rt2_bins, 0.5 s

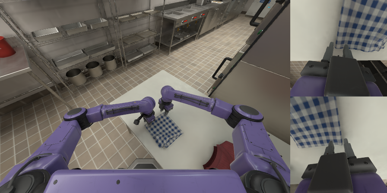R 482 -142 47, -5 -4 -100, 81 58 -6, 34. L 398 -18 46, -5 -4 -100, -82 -57 6, 34. Base. Head 0 52. Camera 125 0 688, 62 0 -79, 0 -100 0

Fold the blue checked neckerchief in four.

0 129 127 121 128 128 126 162 129 128 121 128 128 128 164 128 128 128 128 128
